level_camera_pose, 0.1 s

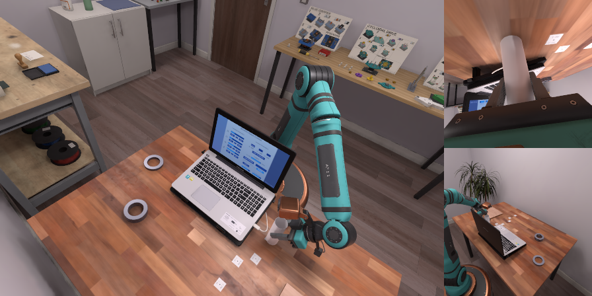R 295 827 404, -65 67 35, -47 0 -88, 46. Base. Camera 916, 8 71 70, 99 -11 0
R574707351435567535453500412046 B500500500

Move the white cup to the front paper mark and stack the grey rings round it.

R574707351435567535453500412040
